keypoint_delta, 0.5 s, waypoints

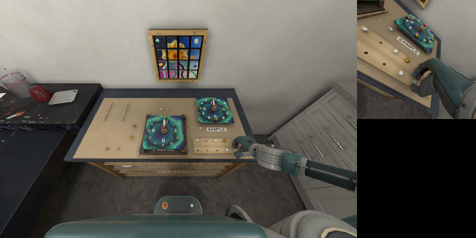R 311 617 246, -1 100 1, 0 -1 100, 19, tips 15 29 124, 24 64 126, 6 64 125, -10 40 66, -22 39 60. Base. Head 0 54. Camera 1454, 0 81 59, 100 0 0

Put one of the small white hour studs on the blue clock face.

R500500500500499513500499487t500502499i500487500m500489500r500500500l500500500 B500500500
